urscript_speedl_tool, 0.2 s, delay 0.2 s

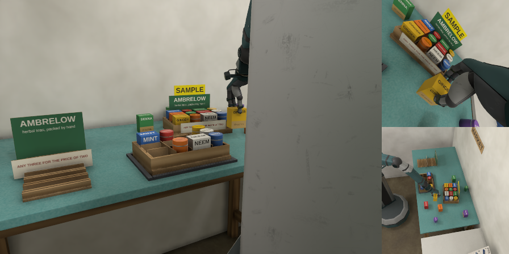R 173 196 1043, 13 99 4, -28 0 96, 42, tips 15 19 124, 22 75 125, 4 76 125. Base. Camera 322, 0 25 97, 100 0 0

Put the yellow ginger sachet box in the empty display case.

speedl(in_tool([-0.248, -0.062, 0.005, 0.01, -0.01, 0.38]), a=5)
rq_move(184)
set_thumb([0.000, 0.000, 0.000])
set_index([0.000, 0.000, 0.000])
set_middle([0.000, 0.000, 0.000])
set_base([0.000, 0.000, 0.00])
